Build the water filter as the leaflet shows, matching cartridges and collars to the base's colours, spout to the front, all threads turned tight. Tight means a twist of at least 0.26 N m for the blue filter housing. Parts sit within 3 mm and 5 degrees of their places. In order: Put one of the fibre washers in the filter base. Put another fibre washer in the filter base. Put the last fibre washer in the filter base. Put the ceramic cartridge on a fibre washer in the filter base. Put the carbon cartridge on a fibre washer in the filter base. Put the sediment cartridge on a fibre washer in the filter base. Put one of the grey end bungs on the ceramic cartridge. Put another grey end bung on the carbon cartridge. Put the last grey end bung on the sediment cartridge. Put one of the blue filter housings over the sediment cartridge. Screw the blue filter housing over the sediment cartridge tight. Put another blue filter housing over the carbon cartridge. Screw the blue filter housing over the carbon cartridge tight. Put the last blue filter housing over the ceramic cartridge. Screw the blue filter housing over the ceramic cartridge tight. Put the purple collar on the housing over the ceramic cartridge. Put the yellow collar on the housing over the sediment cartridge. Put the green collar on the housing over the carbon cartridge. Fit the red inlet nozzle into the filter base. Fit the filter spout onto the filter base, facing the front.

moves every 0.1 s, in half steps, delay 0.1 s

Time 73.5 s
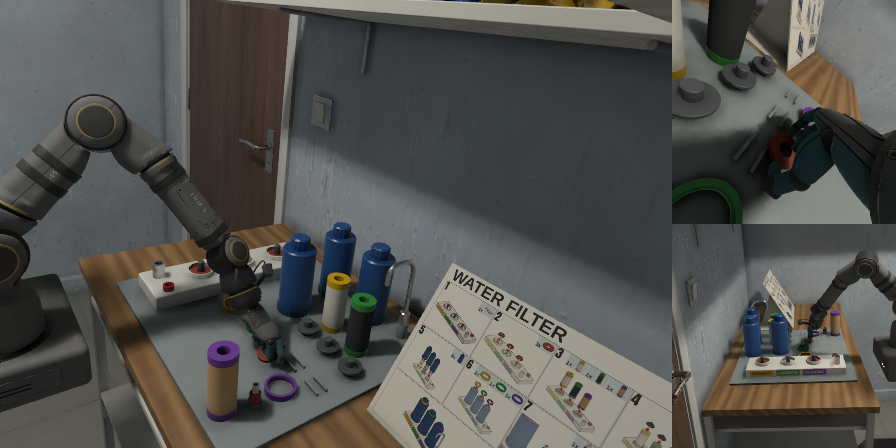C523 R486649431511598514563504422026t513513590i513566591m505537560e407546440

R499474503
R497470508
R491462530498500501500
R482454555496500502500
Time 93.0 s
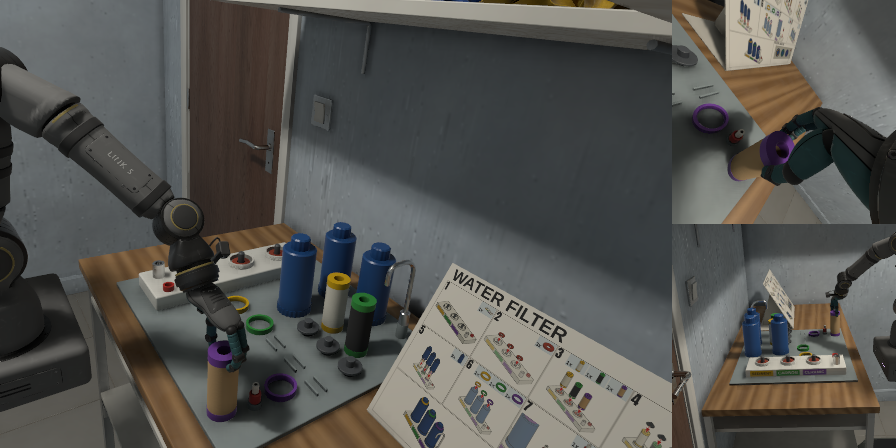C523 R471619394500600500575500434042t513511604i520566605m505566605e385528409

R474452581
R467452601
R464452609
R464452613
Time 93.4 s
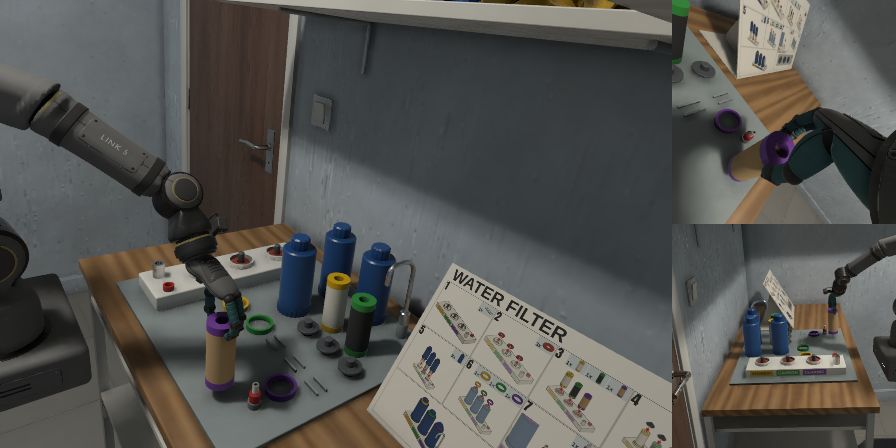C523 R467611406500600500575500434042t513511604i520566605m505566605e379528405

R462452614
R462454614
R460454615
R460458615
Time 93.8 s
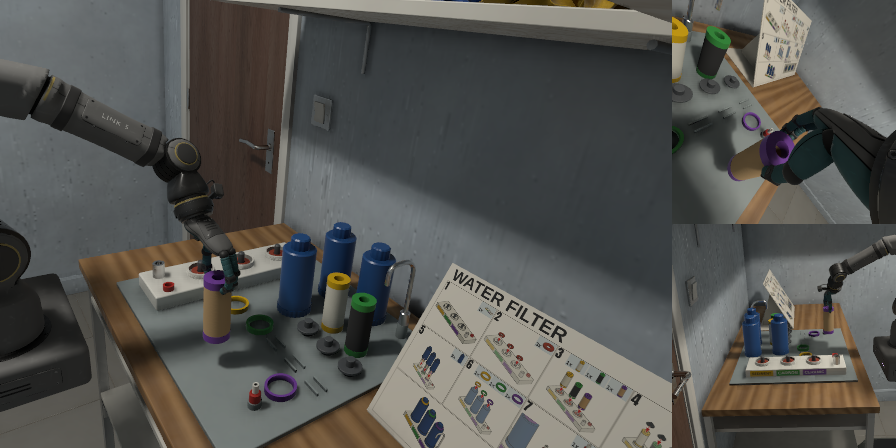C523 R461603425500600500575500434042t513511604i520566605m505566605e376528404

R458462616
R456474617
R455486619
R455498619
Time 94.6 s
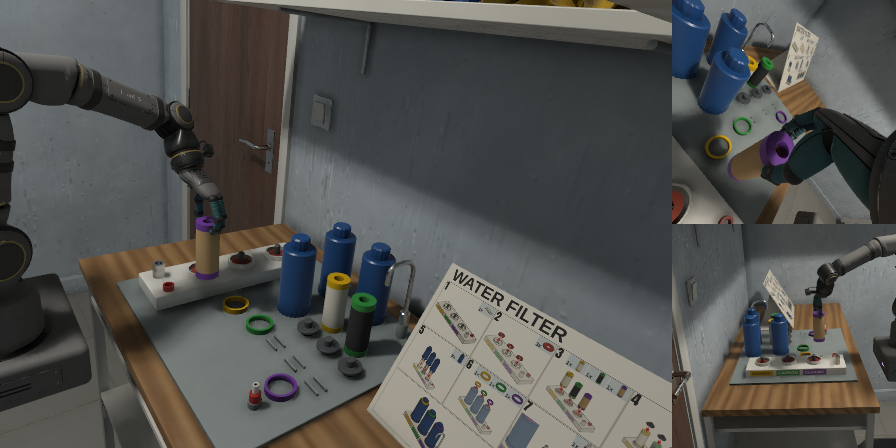C523 R446597466500600500575500433042t513511604i520566605m505566605e381529419

R464508594
R472508573
R479508553
R489506531
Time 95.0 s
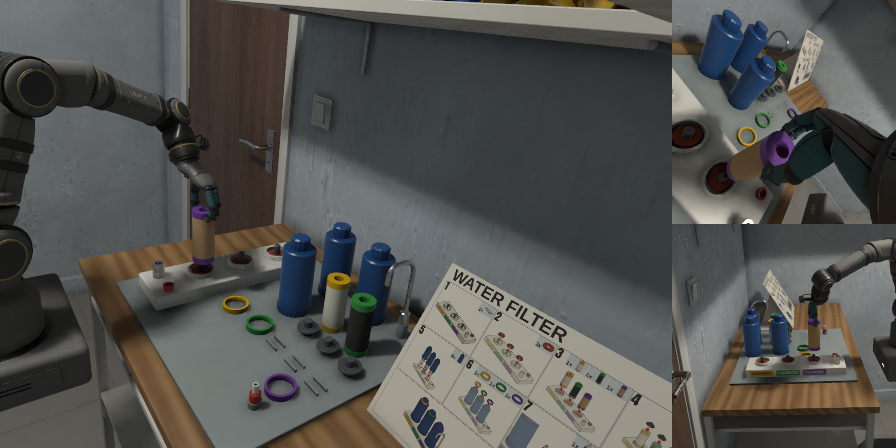C523 R439599483500600500575500433042t512511604i520566605m505566605e384532430

hold
hold
hold
hold
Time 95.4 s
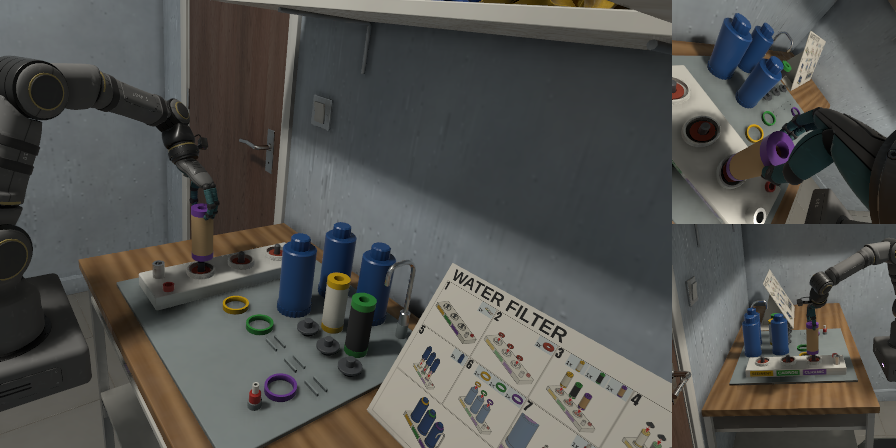C523 R437600487500600500575500433042t512511604i520566605m505566605e384534433

hold
R501498497
R500496496
hold
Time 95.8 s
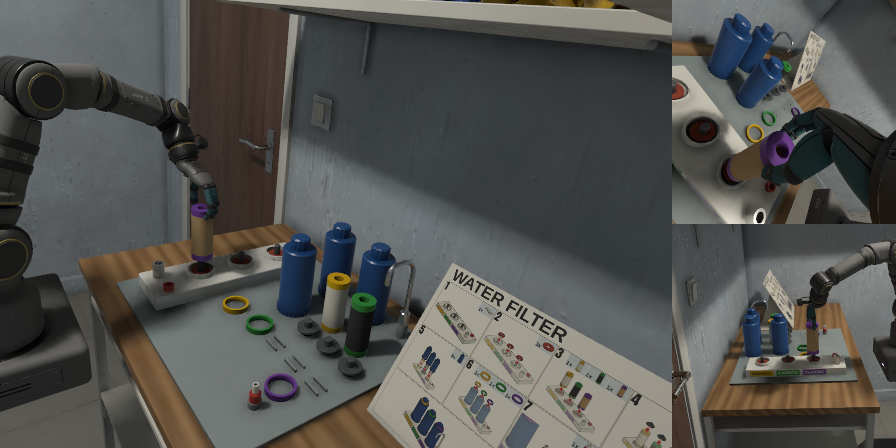C523 R437600487500600500575500434042t512511604i520566605m505566605e384534433

hold
hold
R501510497
R498522496
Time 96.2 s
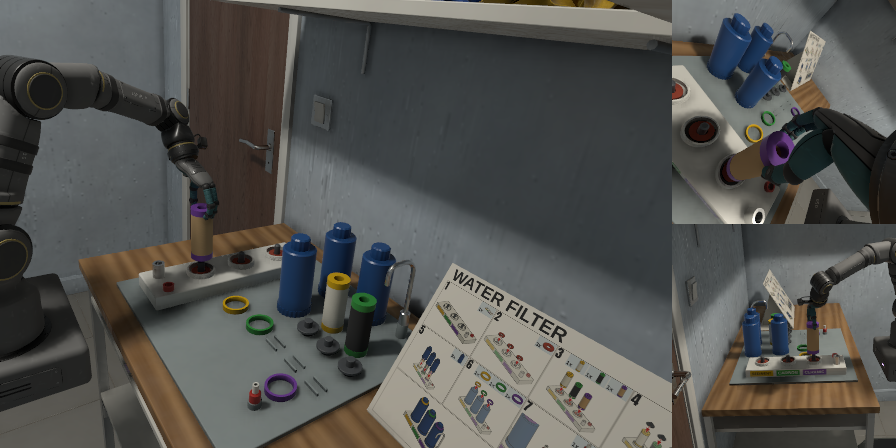C523 R437599487500600500575500434042t512511604i520566605m505566605e384533433

R498534496
R499536498
R502534499
R502530499t500511499i500494500m500495499
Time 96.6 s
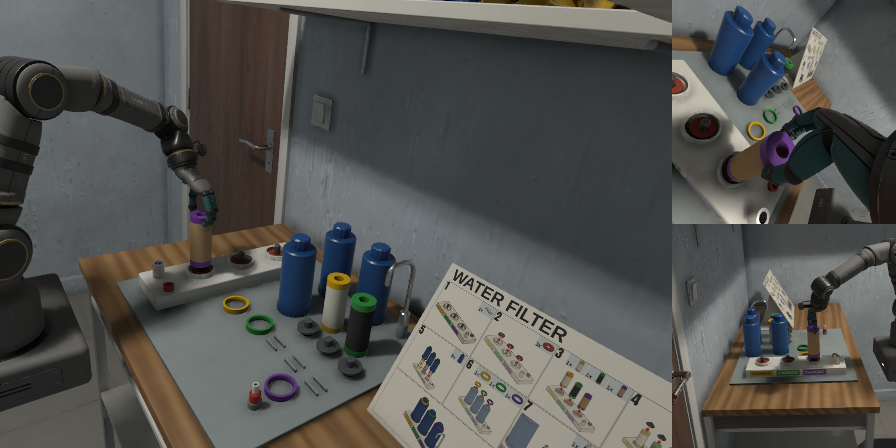C523 R437604486500600500575500434042t512511604i520566605m505566605e384534434

R502520499t500504500i500498500m500498500
Rt500499500i500501500m500501500
Rt500499500m500501500
Rt500498500i500502500m500502500
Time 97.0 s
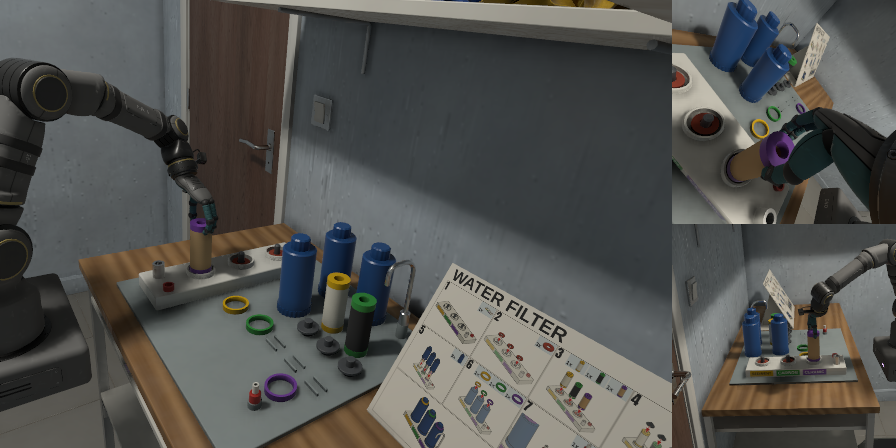C523 R437609486500600500575500434044t512510605i520567606m505567606e385534435

Rt500498500i500503500m500503500
Rt500495500i500506500m500506500
Rt501494500i500507500m500507500
Rt501496500i500505500
hold
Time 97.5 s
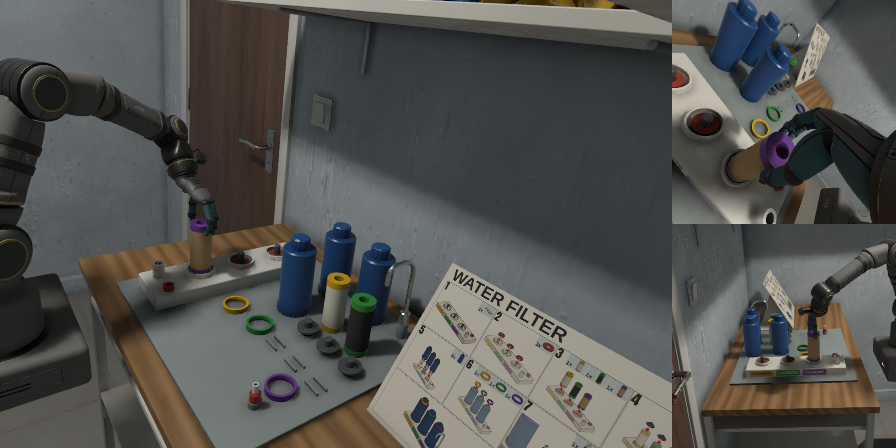C523 R437609486500600500575500434054t512505605i520573606m505572606e385534435

hold
hold
R501482497
R505464496t500498500i500502500m500502500
R521448489500498500500
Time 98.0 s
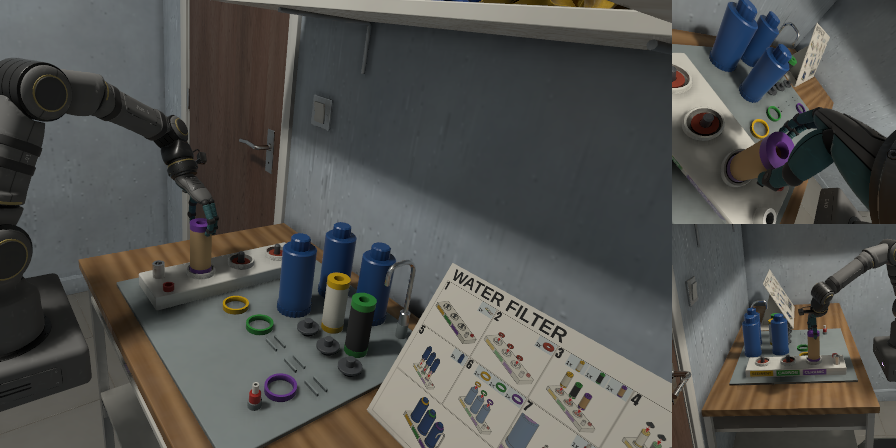C523 R437608486500600500575500434058t513504605i520575606m505575606e385534435

R545448478500496500500
R576468463500494500500
R597494452500492500500
R597524452
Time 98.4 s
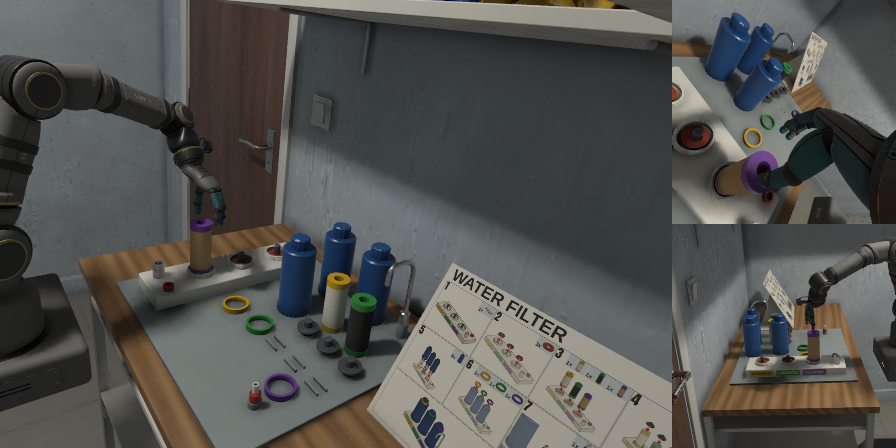C523 R443600483500600500576500435062t513502605i520577606m505577606e385533432

R585542459
R560550472
R538548482
R518532492
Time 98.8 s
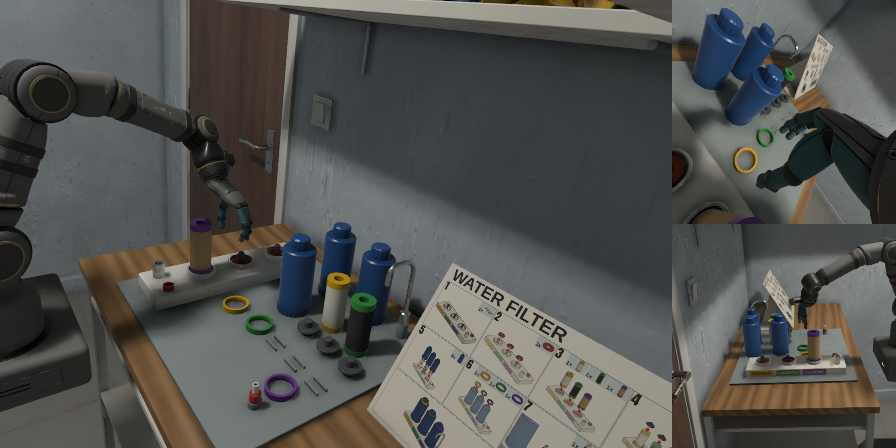C523 R458606476500600500578500437062t513502605i520577606m505577606e389534432

hold
hold
hold
hold
hold
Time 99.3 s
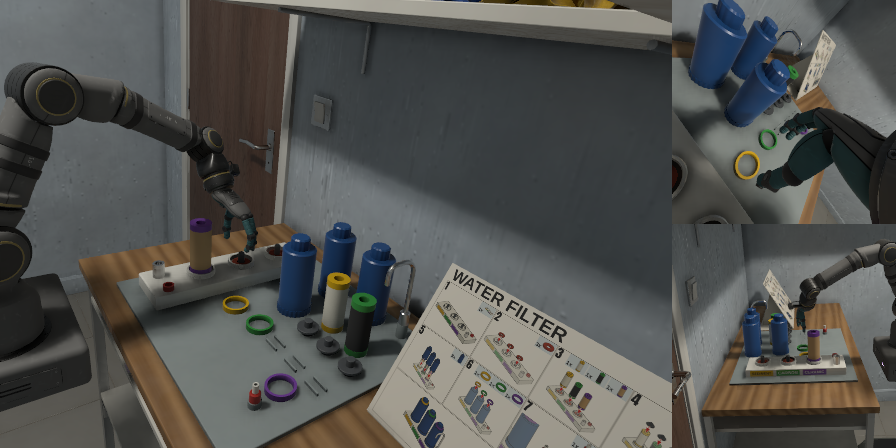C523 R460610475500600500578500437062t513502605i520577606m505577606e391535434

hold
R500500500
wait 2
R500494500
R502482499e494482502
R502464499e494464502
R502446499e496448502
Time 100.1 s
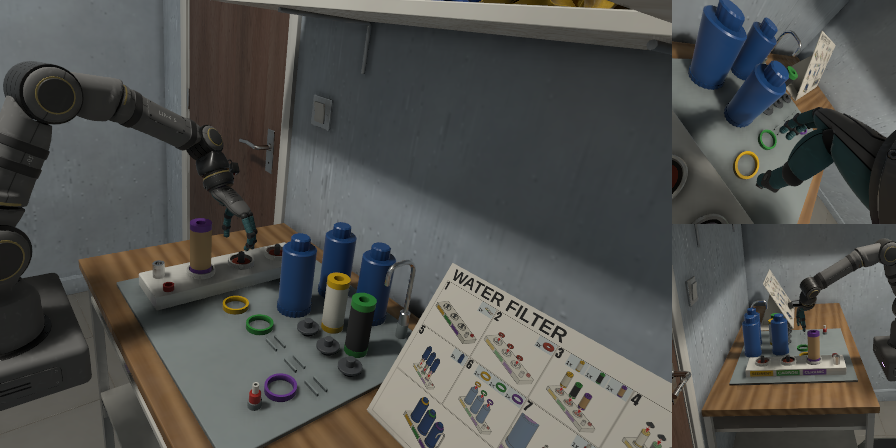C523 R460608475500600500578500437062t513502605i520577606m505577606e390535433

R501438497e497444497
R502438499e498444496
R500444500e499446498
R500458500e501448502
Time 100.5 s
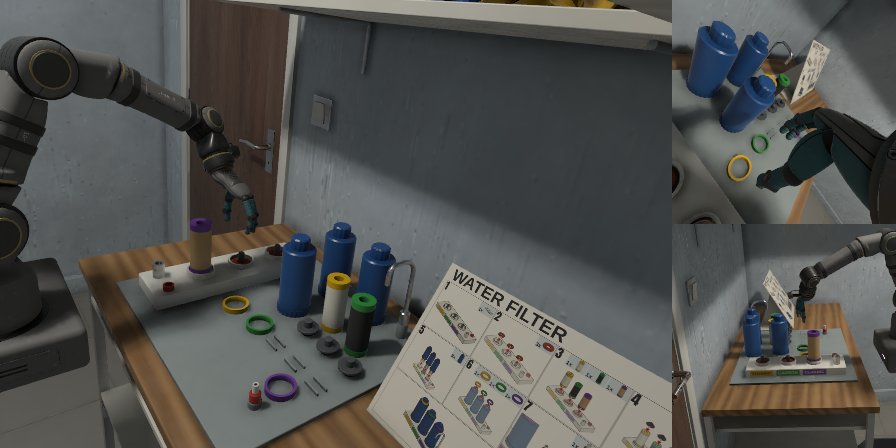C523 R460598475500600500578500437062t513502605i520577606m505577606e390525433

R502476499
hold
hold
hold
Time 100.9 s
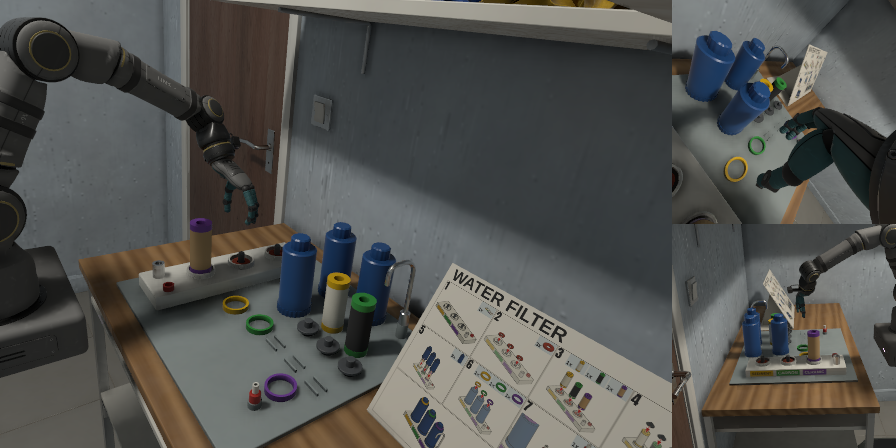C523 R460594475500600500578500437062t513502605i520577606m505577606e390519434

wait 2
R521500489
R546504476500498500500
R576508459500496500500
R594510451
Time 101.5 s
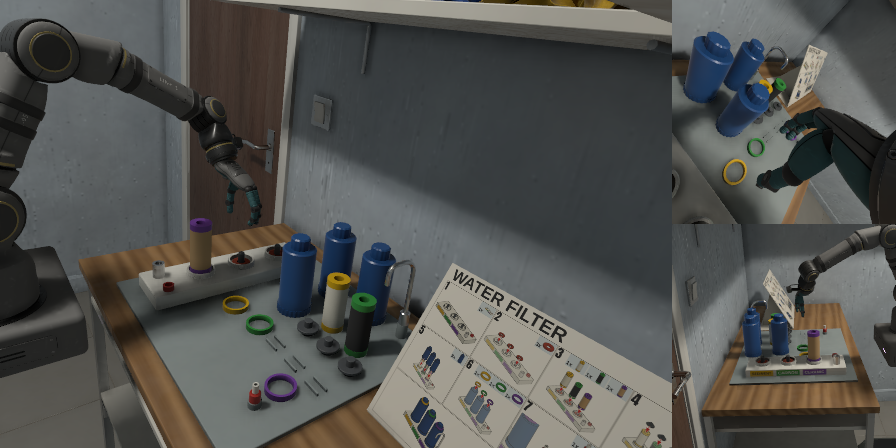C523 R463594474500600500578500437062t513502605i520577606m505577606e391519434

R606512444502496499500
R612512441502494499500
R614512440
R614510440500494500500
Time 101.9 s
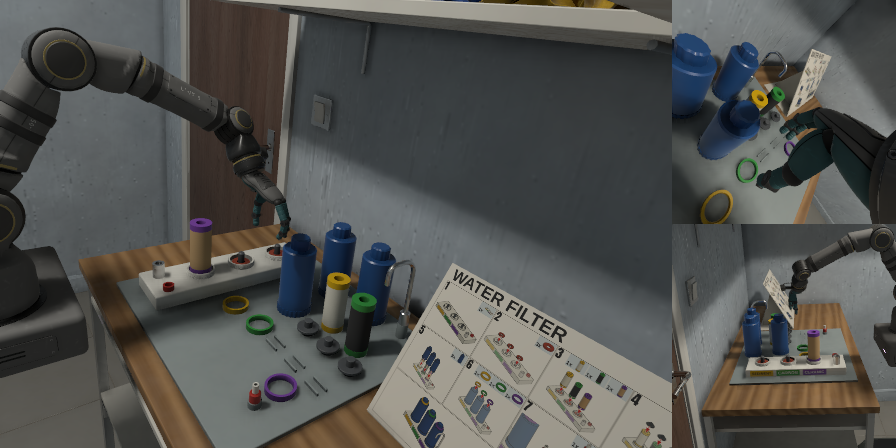C523 R480596465500600501579501439062t513502605i520577606m505577606e398522435

R615510442499494498500
R615510444499494498500
R613512445
R614514447500496500500
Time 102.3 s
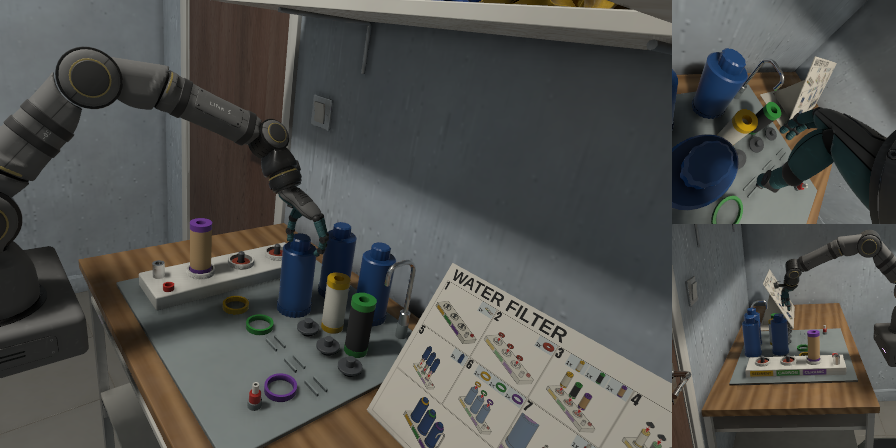C523 R499598455500600500582500442062t513502605i520577606m505577606e409528435

R613520449502496499500
R610526453502494499500
R594536460501494497500
R574546468499492498500
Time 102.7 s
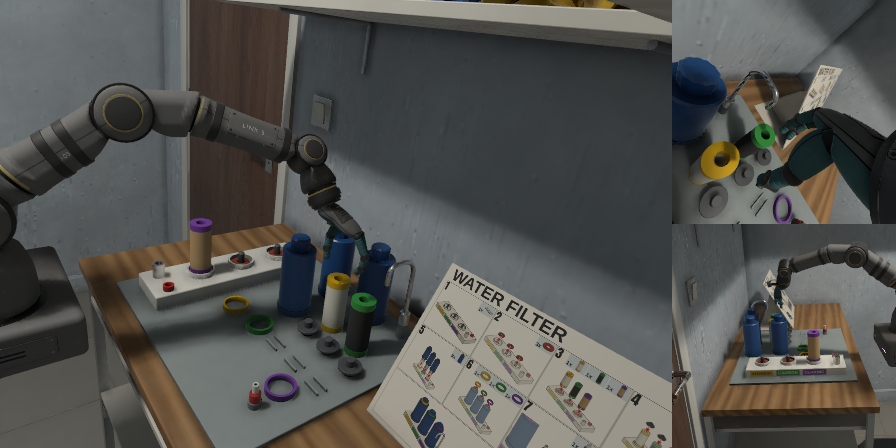C523 R519601446499600500583501444062t513502605i520577606m505577606e423540433

R546552480
R526548489500494500500
R512532497
R504514500
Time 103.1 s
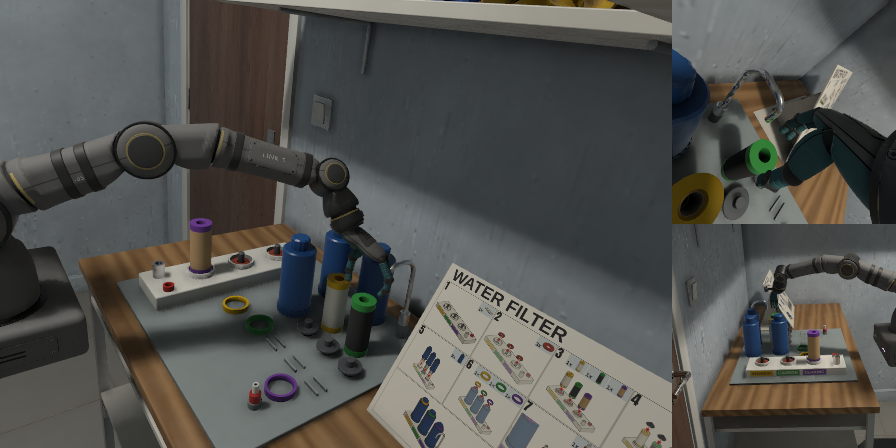C523 R529609441499600500585501447062t513502605i520577606m505577606e431552431

hold
hold
hold
R500516500501500497500
R498534501
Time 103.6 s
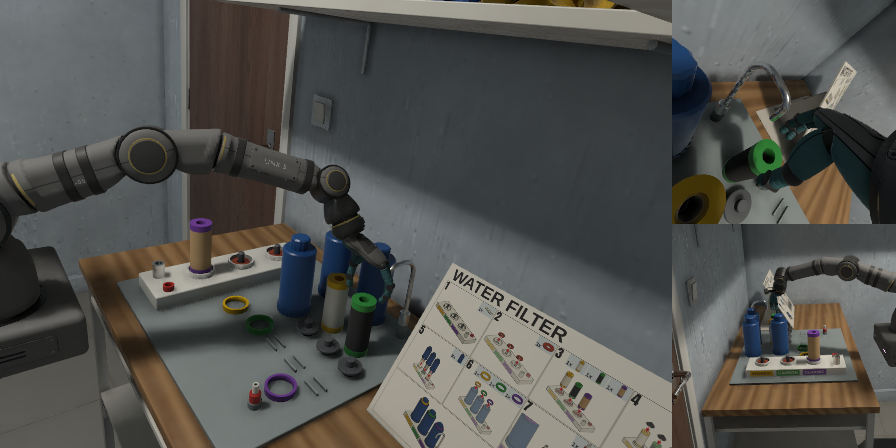C523 R529611441499600500585501448062t513502605i520577606m505577606e431553431

R497542499
R499538498
R499524498
hold
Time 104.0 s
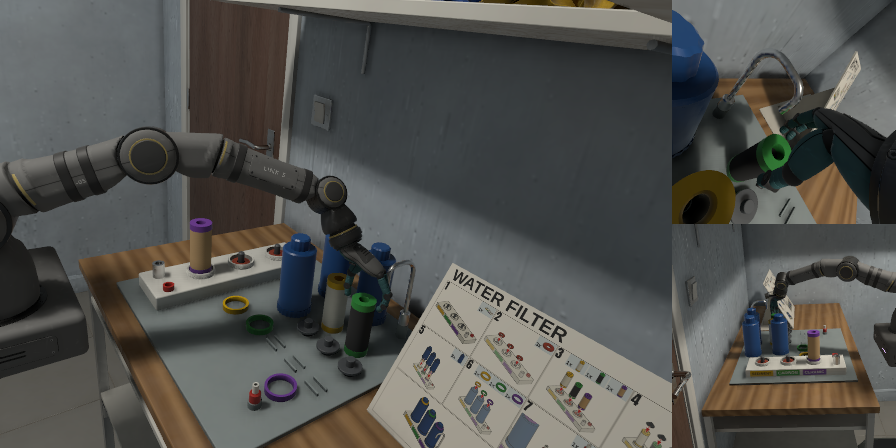C523 R529617441501600501585500448062t513502605i520577606m505577606e431554431

hold
Rt500502500i500498500m500497500
Rt500508500i500493500m500492500
R502500499t500512500i500489500m500488500
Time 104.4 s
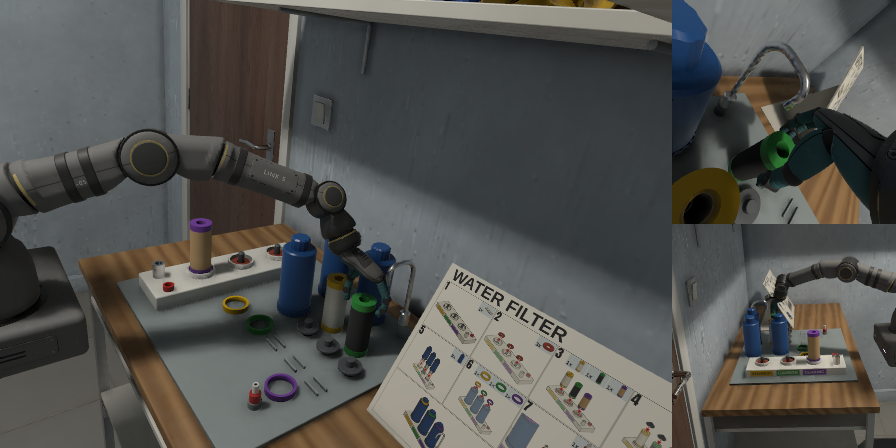C523 R529619441501600501585500448060t513503605i520576606m505576606e431554432

Rt500511500i500489500m500490500
Rt500503500i500499500m500498500
Rt500507500i500499500m500498499
Rt501513498i499497499m500495498
hold
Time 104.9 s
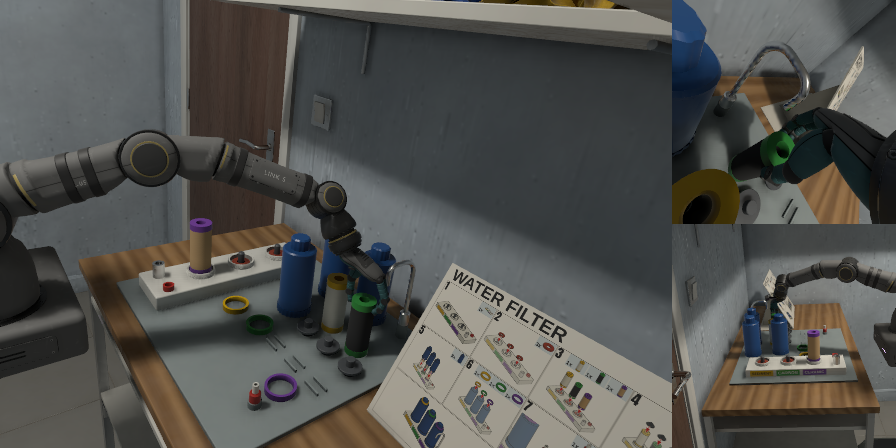C523 R529619441501600501585500448044t513511605i520568606m505568606e432555431

Rt501514498i499492499m500491498
Rt500513498
hold
hold
R497476499
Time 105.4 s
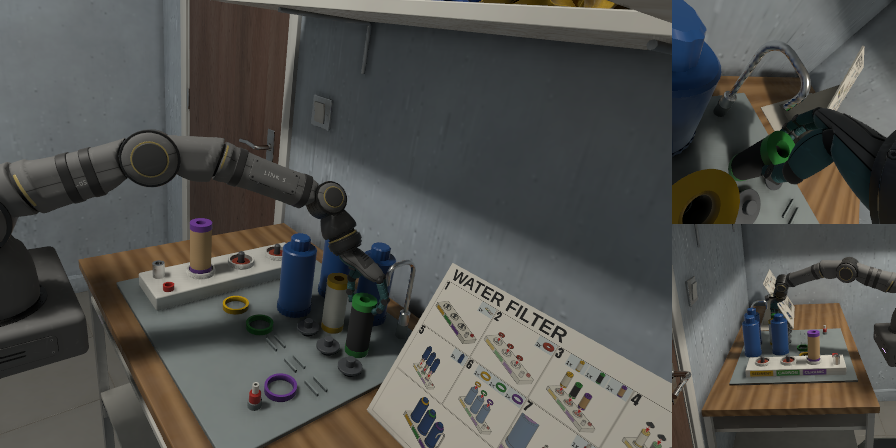C523 R529619441501600501585500448042t513512604i520567605m505567605e432555431

R493452499
R474420496500498500500
R453406492500496500500
R421408484500494500500
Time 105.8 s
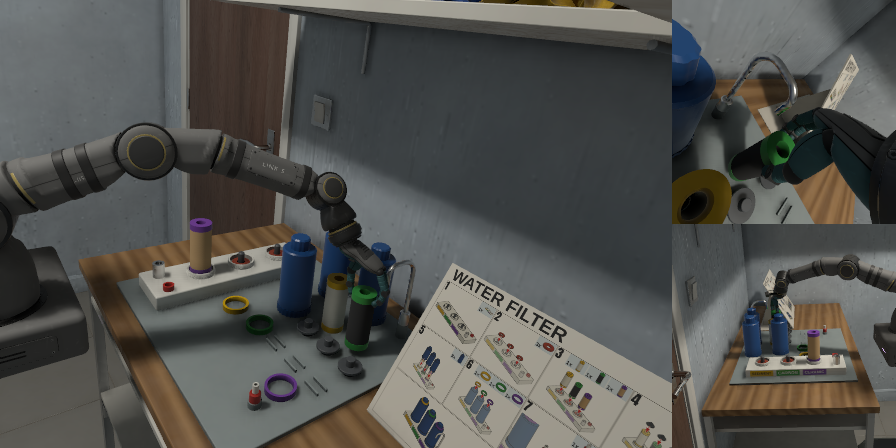C523 R528613441501600501586500448042t513512604i520567605m505567605e430550431

R396424481500492500500
R377446483500492500500
R367462489498490501500
R368472511499490503500
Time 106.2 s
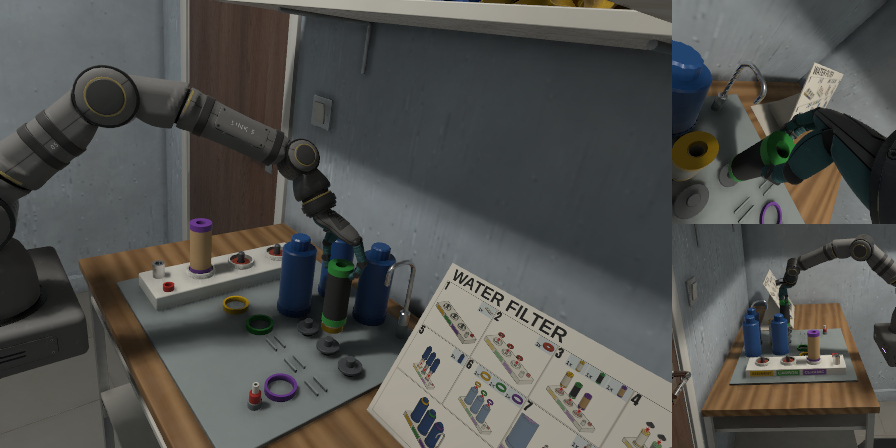C523 R513599439501600501588499452042t513512604i520567605m505567605e415530429

R373474535499488503500
R386476564499486503500
R400478586501486502500
R415480606501486502500
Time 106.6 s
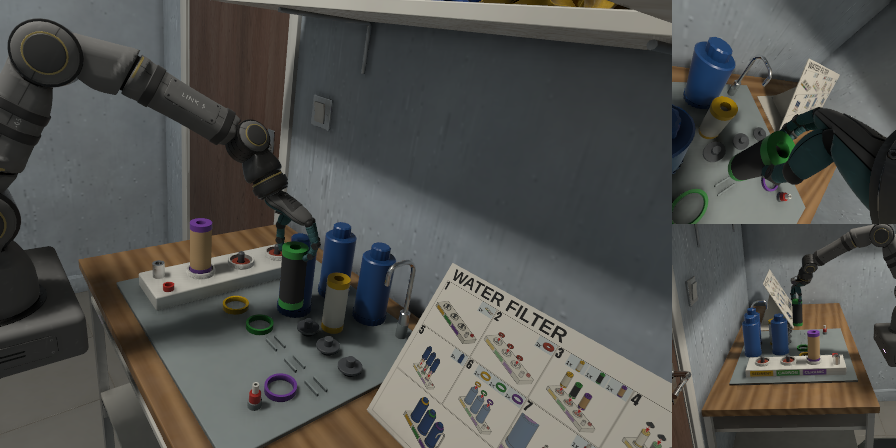C523 R491594443501600501591499458042t513512604i520567605m505567605e398518425

R428482616501486502500
R435484622498486501500
R437488623498486501500
R438494624500488500500
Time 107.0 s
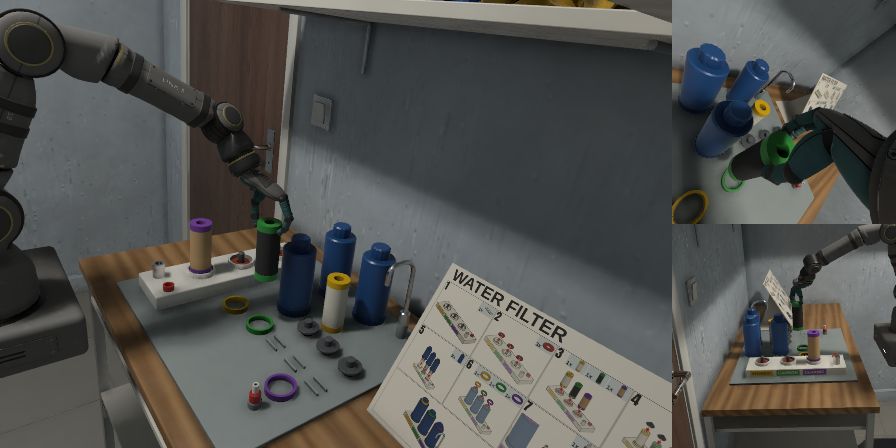C523 R477591462501600501594499466042t513512604i520567605m505567605e391516425

R440498624501488502500
R442506623501488502500
R443514620500488500500e510522548
R449524609500490500500e510526550
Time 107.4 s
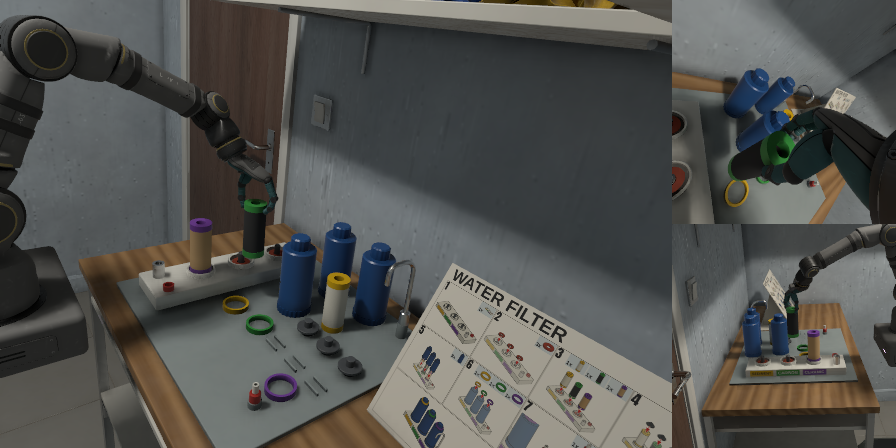C523 R466591484500600500596500473042t513512604i520567605m505567605e391519432

R457532592500490500500
R469540565
R481540541502494499500
R493528518502496499500
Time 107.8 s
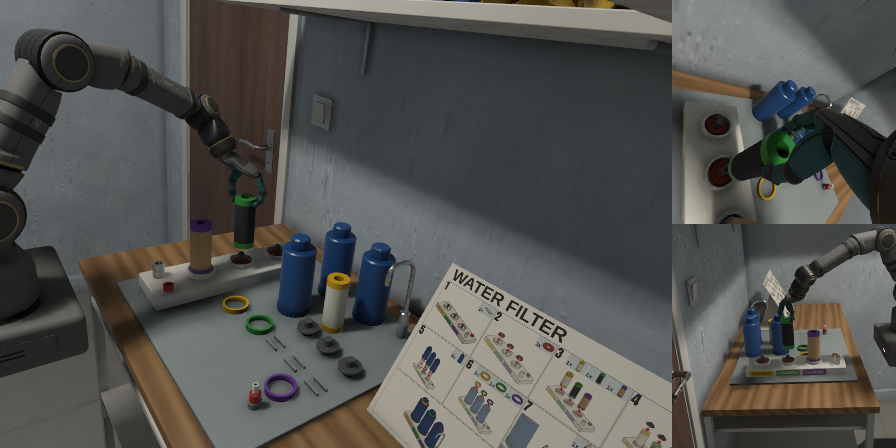C523 R458596501501600500598499479042t513512604i520567605m505567605e393523441

R498514505
hold
hold
hold
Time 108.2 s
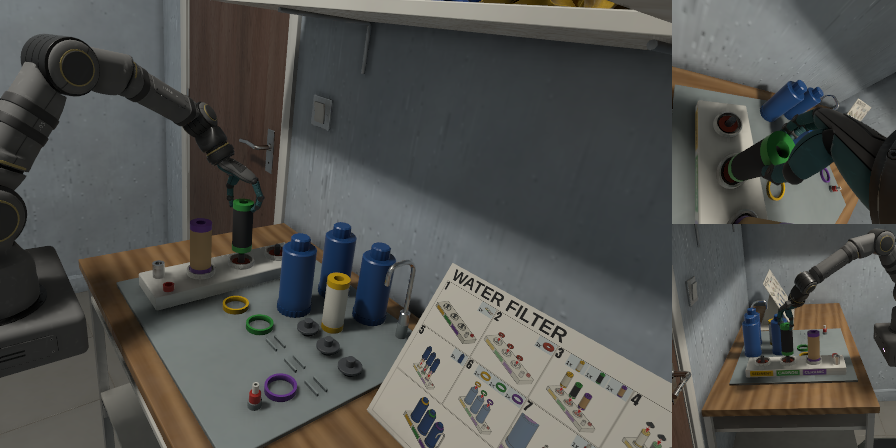C523 R457600503501600500598499480042t513512604i520567605m505567605e393525443

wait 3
R501498497
hold
hold
R502510499
R502522499
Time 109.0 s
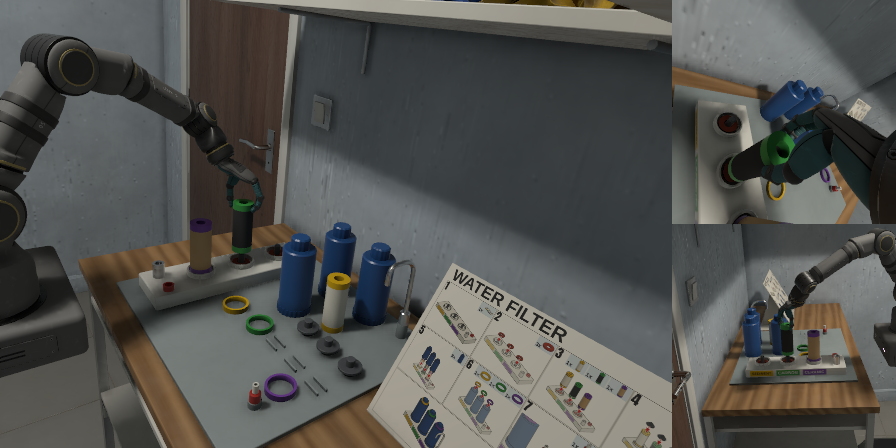C523 R457600503501600500598499480042t513512604i520567605m505567605e393524443

R501532497
R501534497
R501532497
R502528499t500511499i500495500m500494499
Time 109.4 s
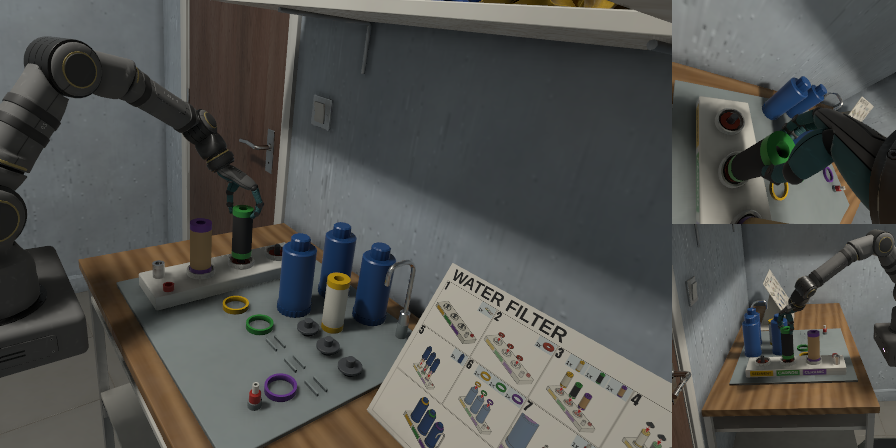C523 R457605503501600500598499481042t513512604i520567605m505567605e393526444

R502520499t500504500i500498500m500498500
Rt500499500i500501500m500501500
Rt500499500m500501500
Rt500498500i500502500m500502500
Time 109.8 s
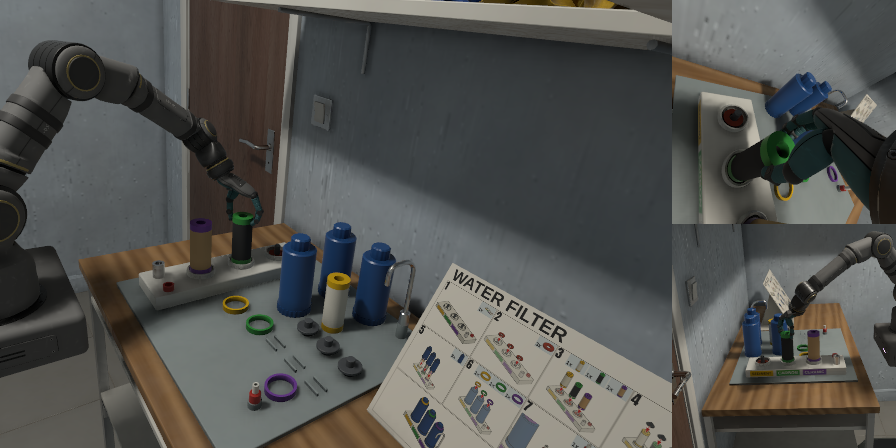C523 R457609503501600500598499481044t513511605i520567605m505567605e394527445

Rt500498500i500503500m500502500
Rt500494500i500506500m500506500
Rt500494500i500506500m500506500
hold
hold
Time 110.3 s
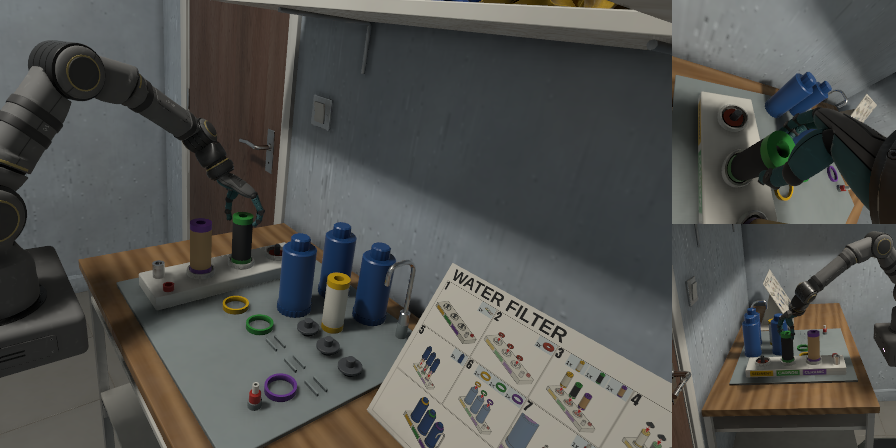C523 R457609503501600500598499481056t513505605i520574605m506574605e394527445

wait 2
R502482499
R505464496t500499500i500502500m500502500
R520450485
R539446470t500499500
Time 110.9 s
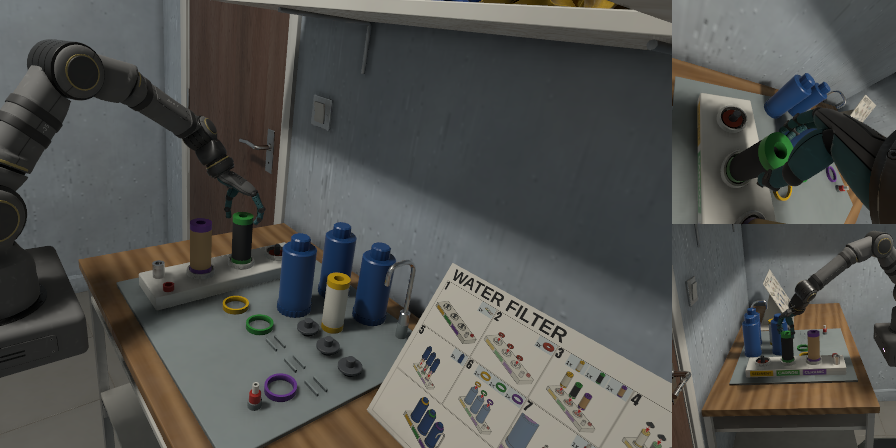C523 R458606503501600500598499480059t513503605i520575605m506575605e393526445

R563448454
R583448440
R595454431500496500500
R599462427500494500500
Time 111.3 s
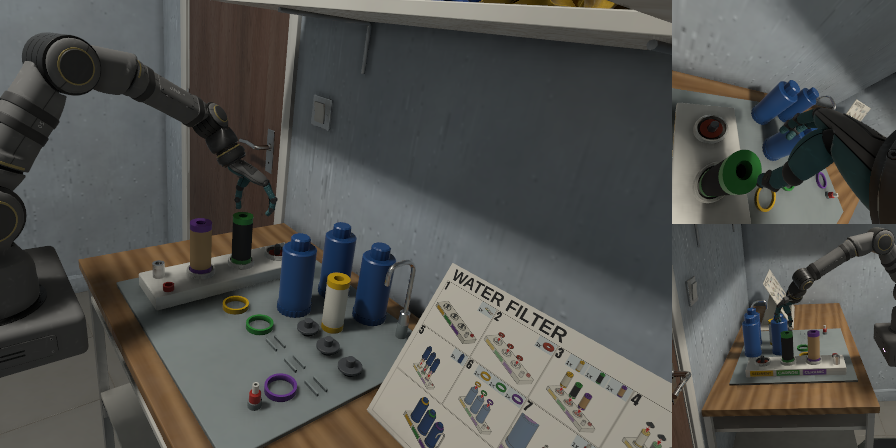C523 R466597496501600500598499480062t513502605i520577605m506577605e395524440

R601474422500492500500
R601484422500490500500
R602498419500488500500
R603508421500488500500
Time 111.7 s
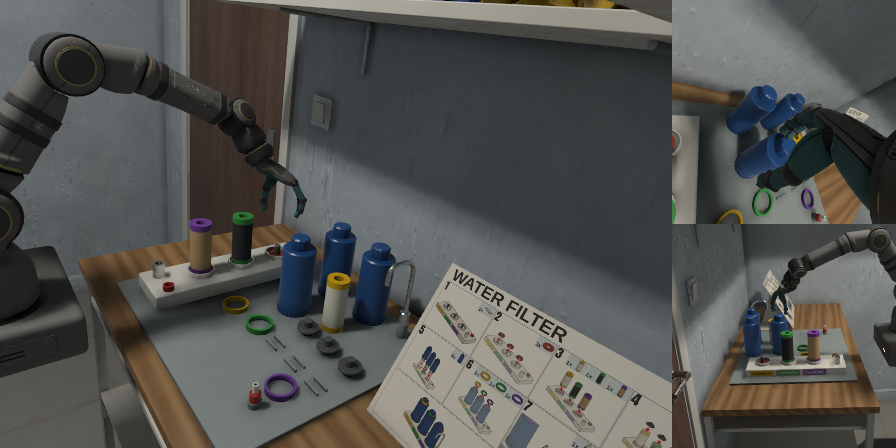C523 R483592483500600500599500485062t513502605i520577605m506577605e400523435

R602518424500488500500
R603524425500490500500
R600536429500490500500
R594548434500492500500
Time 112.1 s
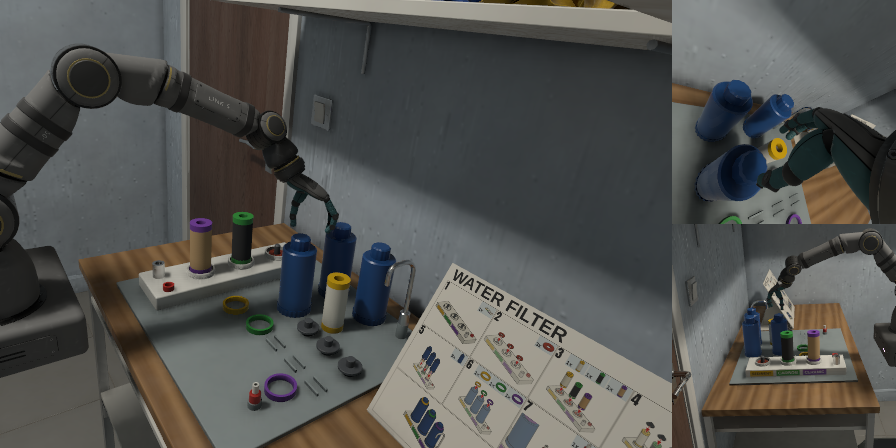C523 R501594470500600500600500492062t513502605i520577605m506577605e409527431

R575562446500492500500
R555568461500494500500
R532566478
R517554488
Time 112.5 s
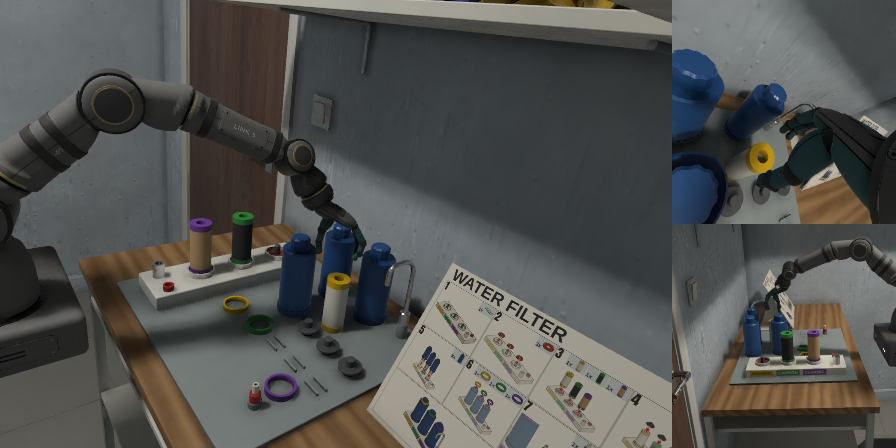C523 R515604460499600500600501497062t513502605i520577605m506577605e420534429

R507534495
hold
R500504500
hold
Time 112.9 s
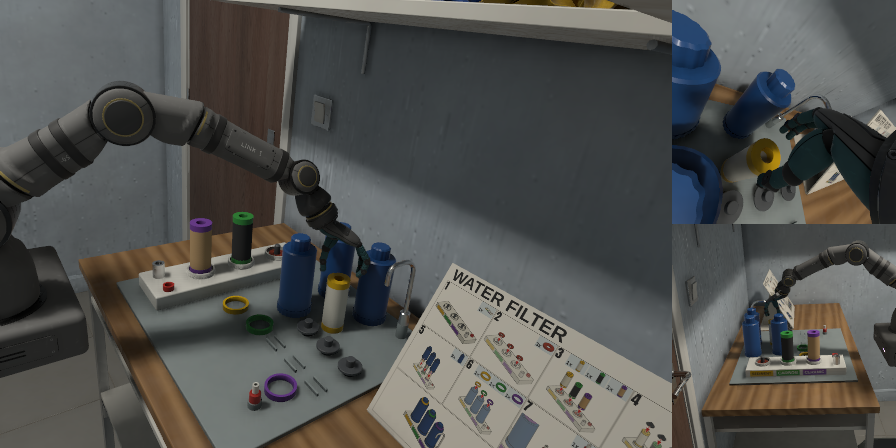C523 R517611459499600500600501497062t513502605i520577605m506577605e423538429

hold
hold
hold
R498500501
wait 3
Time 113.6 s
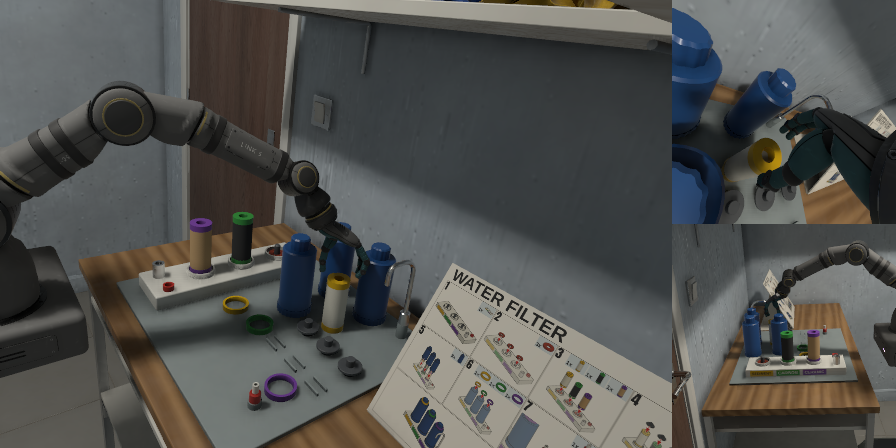C523 R517612459499600500600501497062t513502605i520577605m506577605e422538429

R500516500500498500500
R501532502
R501542502
R501536502
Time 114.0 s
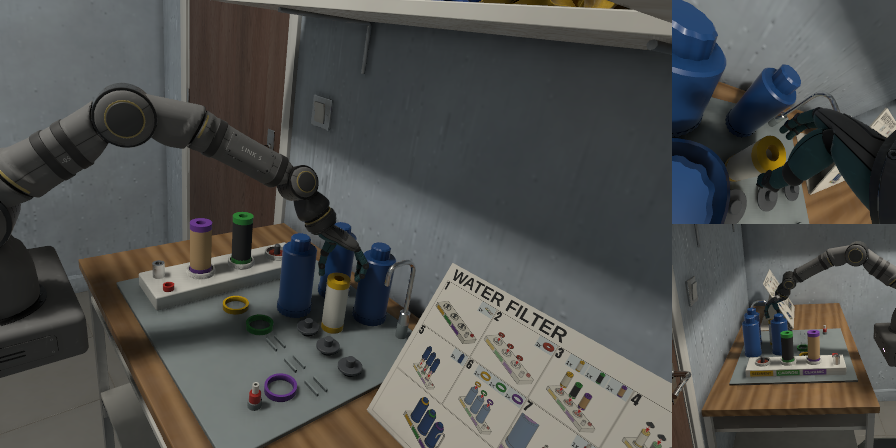C523 R517615459499600500600501498062t513502605i520577605m506577605e423538429

R500522500
hold
hold
R500500500t500502500i500498500m500497500
